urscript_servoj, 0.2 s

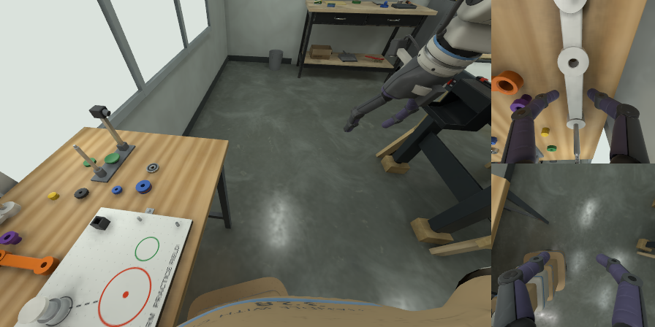R joints 158 52 -125 124 -80 26 -111, 359 -355 1079, 29 -3 -96, -7 -100 0, 74, tips 0 -46 146, 0 45 147. L joints 105 67 -125 49 -62 27 -32, 400 642 849, 23 -9 -97, 35 94 0, 44, tips 0 31 146, 0 -30 146. Torso joints 455. Base. Head -13 49. Camera 101 -16 1322, 64 -15 -75, -22 -98 0
servoj([2.7546, 0.9095, -2.1792, 2.1696, -1.4046, 0.4483, -1.9355]) # right
rq_move(105) # right
set_thumb([0.000, -0.046, 0.146]) # right
set_index([0.000, 0.045, 0.147]) # right
servoj([1.8311, 1.1648, -2.1897, 0.8569, -1.0861, 0.4750, -0.5653]) # left
rq_move(166) # left
set_thumb([0.000, 0.031, 0.146]) # left
set_index([0.000, -0.030, 0.146]) # left
set_torso([0.455])
set_base([0.000, 0.000, 0.0000])
set_head([-0.2219, 0.8494])

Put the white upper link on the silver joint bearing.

rq_move(104) # right
set_thumb([0.000, -0.045, 0.146]) # right
servoj([1.7983, 1.1695, -2.1779, 0.8628, -1.0535, 0.4725, -0.5527]) # left
rq_move(165) # left
set_base([0.000, 0.000, -0.0005])
